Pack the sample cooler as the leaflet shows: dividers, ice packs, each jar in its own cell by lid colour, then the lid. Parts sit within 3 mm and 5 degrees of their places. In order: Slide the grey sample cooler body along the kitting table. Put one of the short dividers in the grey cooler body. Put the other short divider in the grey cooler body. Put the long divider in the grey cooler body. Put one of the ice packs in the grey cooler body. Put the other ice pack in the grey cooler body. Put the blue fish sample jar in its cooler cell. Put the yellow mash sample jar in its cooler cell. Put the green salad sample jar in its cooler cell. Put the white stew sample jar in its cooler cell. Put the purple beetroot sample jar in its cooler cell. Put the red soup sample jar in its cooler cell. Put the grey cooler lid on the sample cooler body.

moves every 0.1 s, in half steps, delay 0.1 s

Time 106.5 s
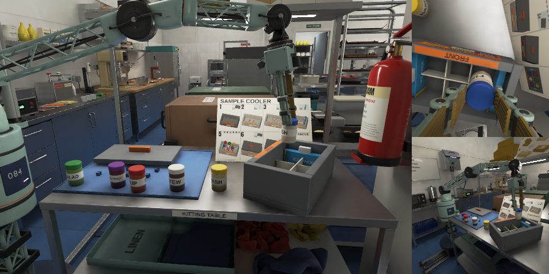C517 R575550493517598489551500586053e443469498

hold
hold
R500526500
R502550499499500498500
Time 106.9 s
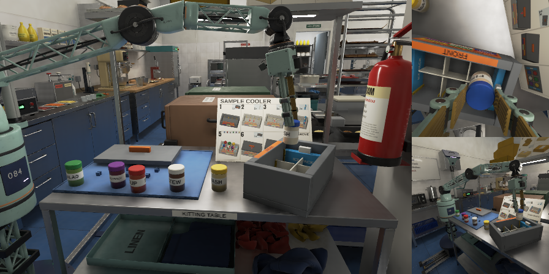C517 R577551493518598489550500586053e443470498

R504570499
R501566502
R501568502
R500568500
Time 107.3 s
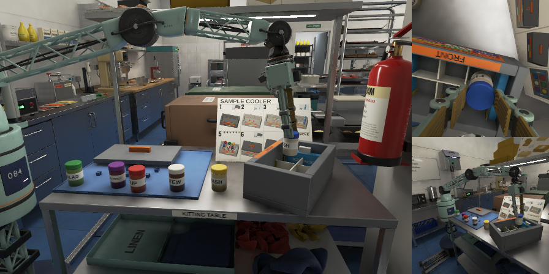C517 R577563493518598489551500586053e444472499

R500556500
R500542500
R498532501
R500526500
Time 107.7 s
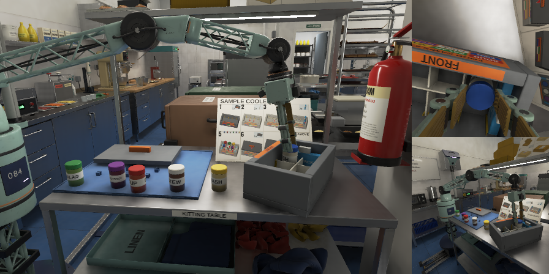C517 R577576493518598489551500586053e445475499

R500514500
hold
hold
R500502500500500500510
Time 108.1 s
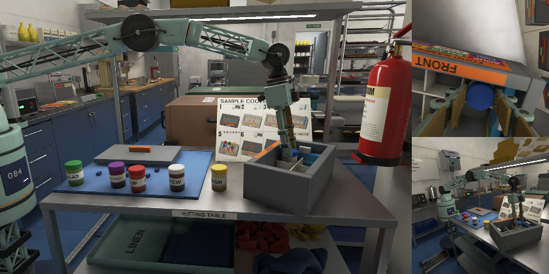C517 R577579493519598489550500586053e445476499

R500502500500500500507
hold
R500502500
hold
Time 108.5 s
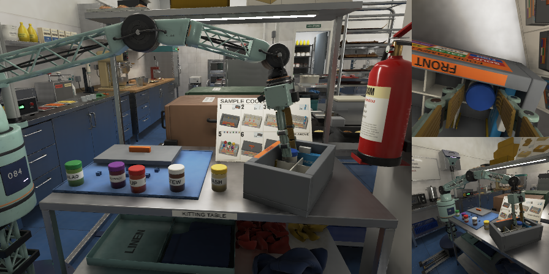C517 R577580493519598489551500586063e445476499

hold
hold
hold
hold
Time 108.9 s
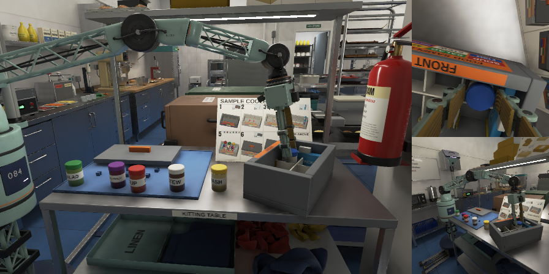C517 R577580493519598489550500586060e445476499

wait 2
R496472499
R488444495
R468424488
R449434480501502502509
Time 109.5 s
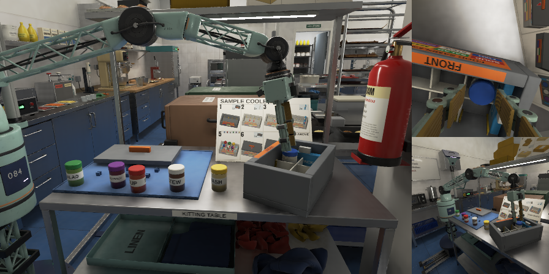C517 R575572492519598489550500586060e444471498

R429450475501504502500
R420466471501504502500
R411482467501504504500
R408494464501504504500
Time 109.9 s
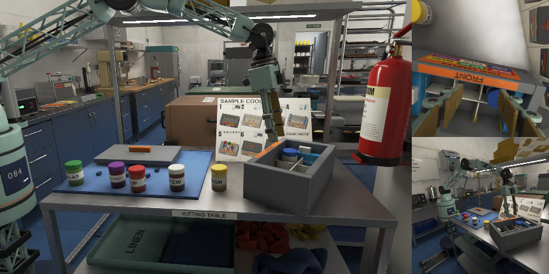C517 R560563487520597489552499585069e433445496

R404502463501504504500
R402508464502506506500
R404514465502506506500
R406518465500506506500
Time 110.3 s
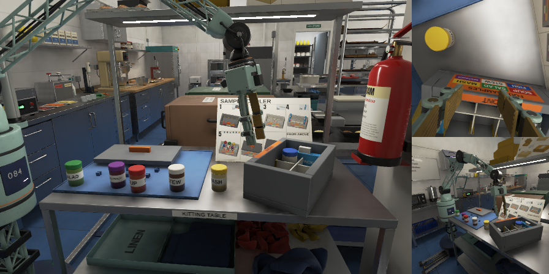C517 R540564479520597489555498583069e422425491

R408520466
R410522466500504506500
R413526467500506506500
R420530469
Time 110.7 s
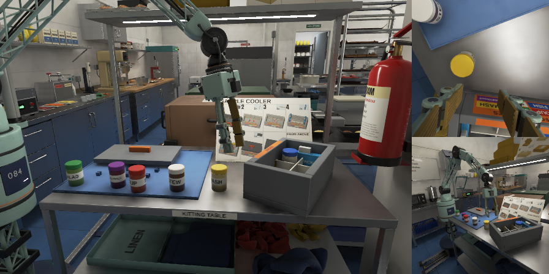C517 R520568472519597488557499582069e413413488

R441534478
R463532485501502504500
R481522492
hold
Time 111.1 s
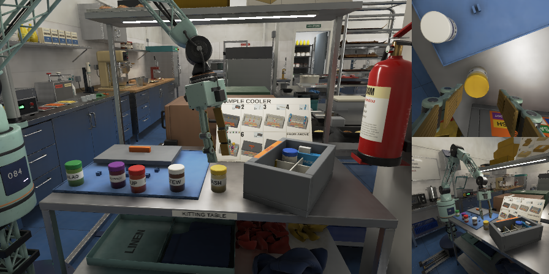C517 R509575468518598488559499581069e409409485

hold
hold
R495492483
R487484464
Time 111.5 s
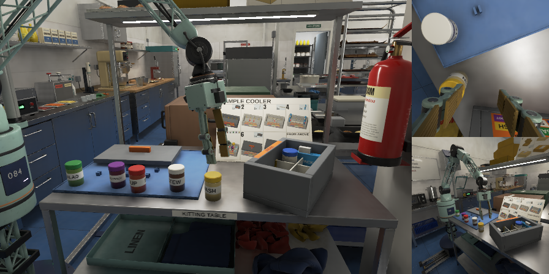C517 R508575467517598488559499581069e410410484

R480482447
R480490445
R487508460
R492520479
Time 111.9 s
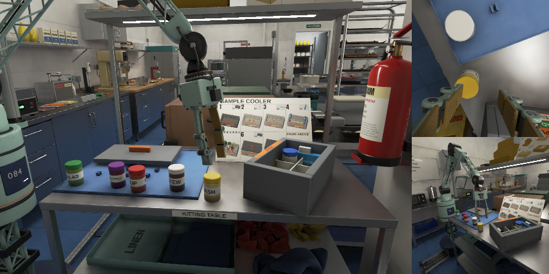C517 R505572457517598488559499581069e407407479

R498518492
hold
hold
hold
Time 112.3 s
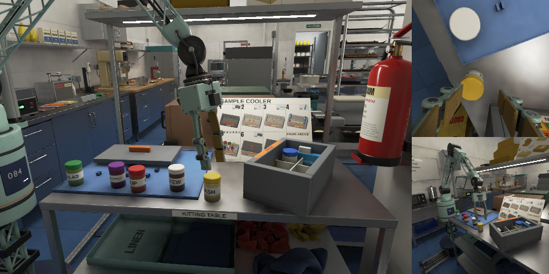C517 R504575455517598488559499581069e408408477

R494486485
R490474471
R490490471
R494518485
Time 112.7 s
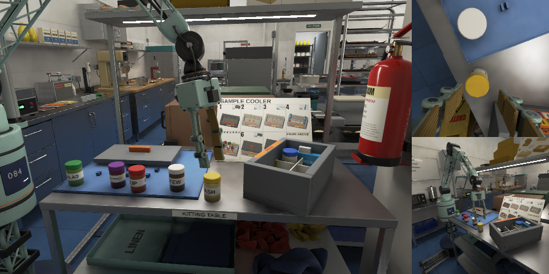C517 R503572451517598488559499581069e406406475

R498524494
hold
hold
hold
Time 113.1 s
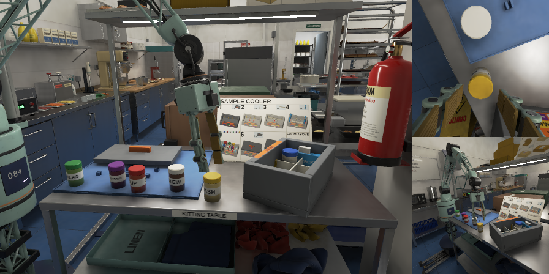C517 R502575450517598488559499581069e407408474

R498524501498500501500
R498544501
R500552500
R500536500
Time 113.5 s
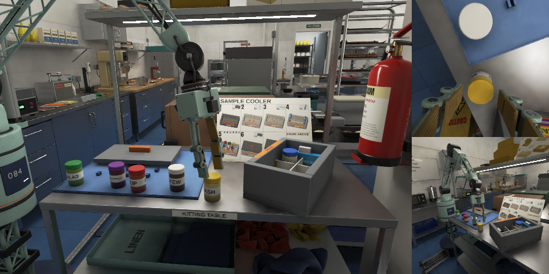C517 R502581450517598487559500581069e409410474

R498520501500500500500
hold
hold
R500498500500500500475
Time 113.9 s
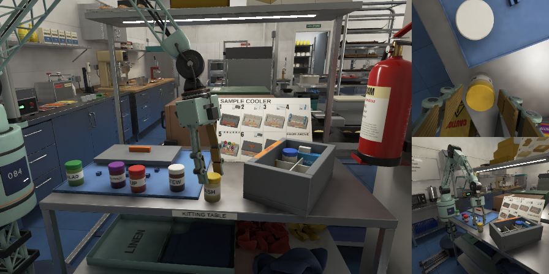C517 R502585450516598487559500581069e412413474

R502500499
hold
hold
hold
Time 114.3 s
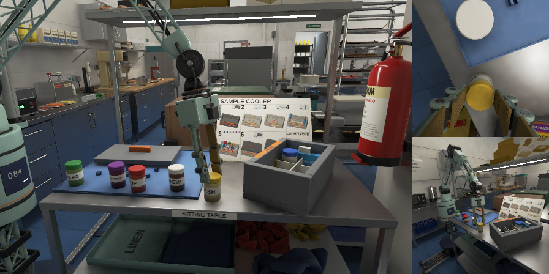C517 R502585450516598487559501581054e412413473

hold
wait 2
R500472500
R502442499
R506420500
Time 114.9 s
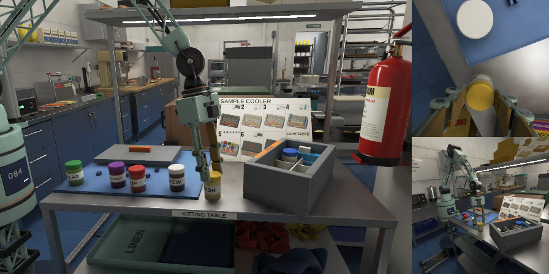C517 R502581450517598487559500581053e411412474

R515420500
R523422500
R529420501500502500500
R543424499
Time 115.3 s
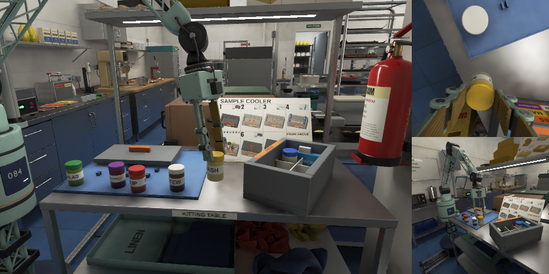C517 R505566450516598488559501581053e404405475

R555430498
R570438498499502498500
R582450499
R595464498499502498500
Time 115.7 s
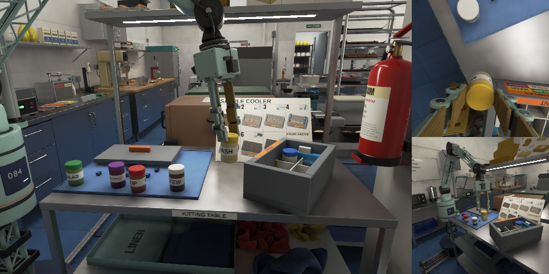C517 R518550450515598488561501579053e405405476

R603478498499502496500
R607490499498504494500
R609498498
R609502498498502494500
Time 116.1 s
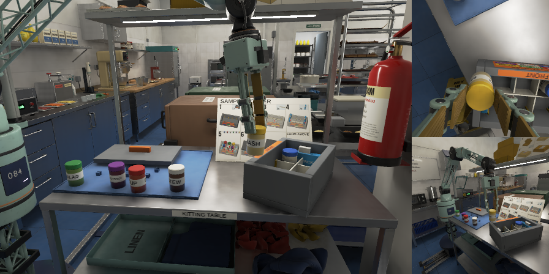C517 R539545450514598488563501578053e416419475

R607508497498502494500
R597512498
R586514496498502492500
R571520496
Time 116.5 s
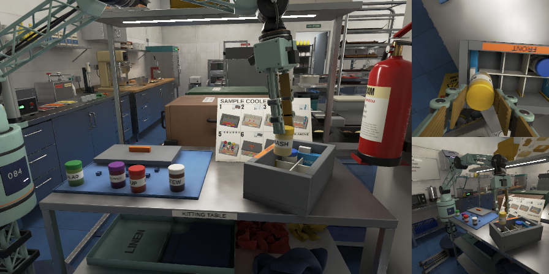C517 R560546450513598488564501577053e431442475

R553528498498502494500
R535528499
hold
R504502499
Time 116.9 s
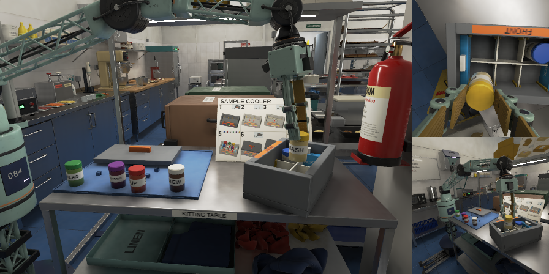C517 R569551449515598487565500576053e439461475

hold
hold
R502524499
R504548499498500501500
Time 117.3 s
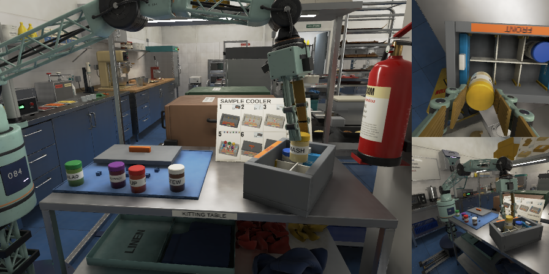C517 R570551449516598487565500576053e439460475

R506570498
R502570499
R500568500
R500568500
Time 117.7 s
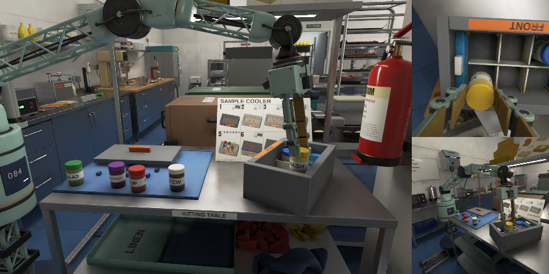C517 R570565449515598486565501576053e441466475

R500556500
R498542501
R498532501
R500524500
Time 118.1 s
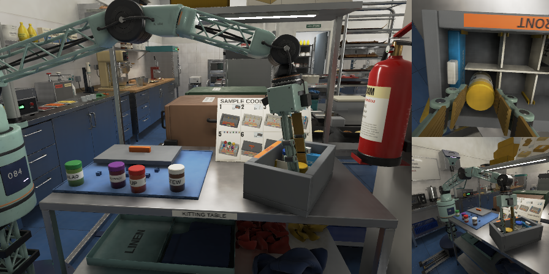C517 R570577449516598486565501576053e442470475

R500514500
R500504500
hold
hold
